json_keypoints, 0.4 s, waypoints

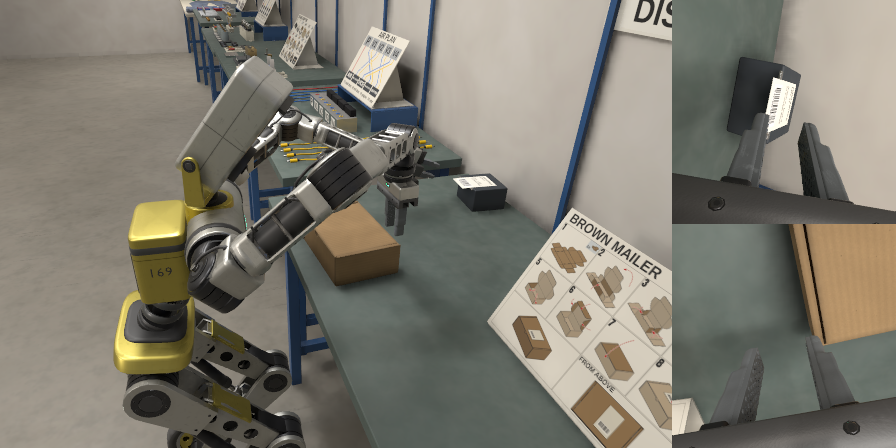R 447 -48 161, 0 0 -100, -14 99 0, 36. L 694 313 130, 90 25 -36, 37 -1 93, 26. Base. Camera 81 -1001 724, 20 85 -48, 97 -23 1
{"right": {"points": [447.1, -48.0, 281.4, 450.9, -75.7, 161.3, 443.2, -19.8, 161.4]}, "left": {"points": [586.3, 282.8, 172.7, 702.7, 312.8, 151.1, 685.6, 313.3, 108.4]}, "base": [0.0, 0.0, 0.000]}

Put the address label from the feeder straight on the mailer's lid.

{"right": {"points": [447.2, -47.9, 281.3, 451.0, -75.6, 161.3, 443.3, -19.7, 161.4]}, "left": {"points": [654.2, 282.3, 123.5, 770.7, 312.2, 101.9, 753.5, 312.7, 59.2]}, "base": [-0.1, 0.1, 0.000]}
